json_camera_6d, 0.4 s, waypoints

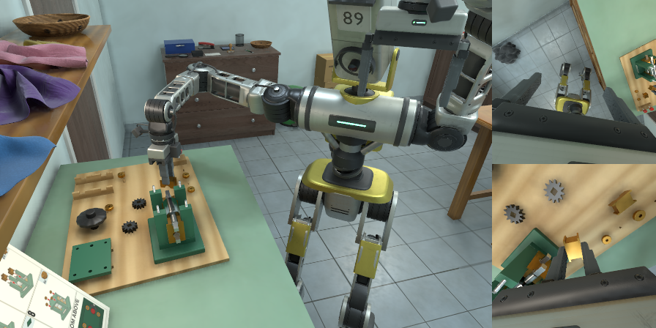R -230 39 1008, 0 86 51, 18 -51 84, 26. L 247 -113 541, 0 86 51, -91 -21 35, 110. Base. Camera 1486, 0 -86 -51
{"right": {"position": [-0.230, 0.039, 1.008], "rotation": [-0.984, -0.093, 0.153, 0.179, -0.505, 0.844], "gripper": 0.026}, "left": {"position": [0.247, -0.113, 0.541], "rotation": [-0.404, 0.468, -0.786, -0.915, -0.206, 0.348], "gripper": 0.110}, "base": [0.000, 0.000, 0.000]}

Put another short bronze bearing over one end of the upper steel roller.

{"right": {"position": [-0.200, 0.014, 0.864], "rotation": [-0.992, 0.065, -0.109, -0.127, -0.509, 0.851], "gripper": 0.015}, "left": {"position": [0.247, -0.113, 0.541], "rotation": [-0.404, 0.468, -0.786, -0.915, -0.206, 0.348], "gripper": 0.110}, "base": [0.000, 0.000, 0.000]}
